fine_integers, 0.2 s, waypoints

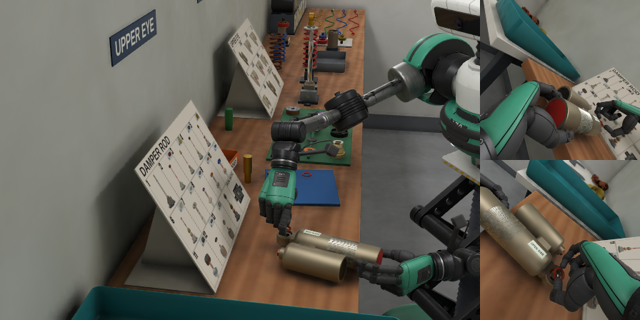R 652 95 46, 0 -1 -100, 55 84 -1, 10, tips 17 29 107, 18 64 108, 6 44 64, -10 42 58, -21 41 52. L 524 234 24, 70 -72 -4, -72 -70 0, 49, tips 16 -12 125, 24 -76 125, 8 -74 126, -10 -43 56, -22 -42 51. Base. Camera 1161 1252 767, -30 -87 -40, -94 33 0
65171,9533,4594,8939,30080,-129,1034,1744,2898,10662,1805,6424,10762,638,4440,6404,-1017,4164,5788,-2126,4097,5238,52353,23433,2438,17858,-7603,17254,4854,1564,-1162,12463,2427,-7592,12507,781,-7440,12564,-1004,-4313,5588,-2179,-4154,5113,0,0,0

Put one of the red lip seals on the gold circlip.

65138,9680,4021,8938,30079,-137,0,1744,3202,10525,1860,6052,10620,640,4448,6405,-1046,4195,5756,-2069,4090,5234,52290,23495,2329,17854,-7603,17245,3366,1927,-5607,11161,2103,-5190,11809,629,-5647,12013,-1020,-4331,5554,-2110,-4067,5185,5,-4,-1
